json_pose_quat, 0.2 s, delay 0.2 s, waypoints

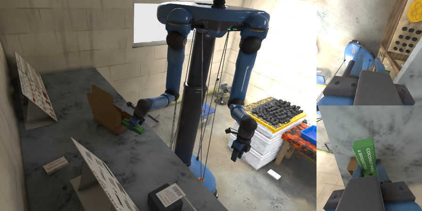R 231 -445 947, -36 -27 -89, 83 -53 -17, 40. L 468 132 936, 0 0 -100, 53 -85 -1, 36. Base. Camera 1266 -394 1739, -85 8 -52, 4 100 8
{"right": {"position": [0.231, -0.445, 0.947], "rotation": [0.032, 0.846, 0.482, -0.228], "gripper": 0.040}, "left": {"position": [0.468, 0.132, 0.936], "rotation": [0.003, -0.962, -0.275, 0.002], "gripper": 0.036}, "base": [0.000, 0.000, 0.000]}

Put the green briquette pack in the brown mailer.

{"right": {"position": [0.183, -0.475, 0.957], "rotation": [0.018, 0.862, 0.448, -0.236], "gripper": 0.030}, "left": {"position": [0.468, 0.132, 0.935]}}
